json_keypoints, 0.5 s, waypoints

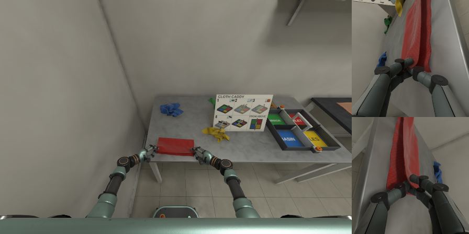R 495 -125 835, 63 67 -41, 55 0 84, 0, tips 0 -6 146, 12 7 148, -12 1 146. L 508 138 834, 62 -67 -40, -55 0 -84, 0, tips 0 2 145, 12 -2 147, -12 -1 145. Base. Head 0 49. Camera 130 0 1610, 66 0 -75, 0 -100 0
{"right": {"points": [420.0, -204.7, 883.2, 489.6, -124.7, 826.2, 500.6, -124.8, 842.9], "thumb": [0.0, -6.2, 146.0], "index": [11.5, 6.6, 148.1], "middle": [-11.5, 0.6, 146.2]}, "left": {"points": [433.9, 219.0, 882.6, 503.0, 138.4, 825.7, 513.9, 138.5, 842.5], "thumb": [0.0, 1.8, 144.8], "index": [11.5, -1.8, 146.9], "middle": [-11.5, -1.1, 144.9]}, "base": [0.0, 0.0, 0.000], "head": [0.000, 0.849]}

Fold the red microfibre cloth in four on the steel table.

{"right": {"points": [414.1, -204.8, 877.8, 484.0, -124.7, 821.1, 494.8, -124.8, 838.0], "thumb": [0.0, 17.0, 132.9], "index": [11.5, -14.8, 137.1], "middle": [-11.5, -14.8, 137.7]}, "left": {"points": [427.5, 219.4, 876.1, 498.0, 138.7, 821.1, 508.5, 138.8, 838.1], "thumb": [0.0, -17.6, 133.4], "index": [11.5, 15.3, 137.8], "middle": [-11.5, 10.6, 139.0]}, "base": [0.0, 0.0, -0.001]}
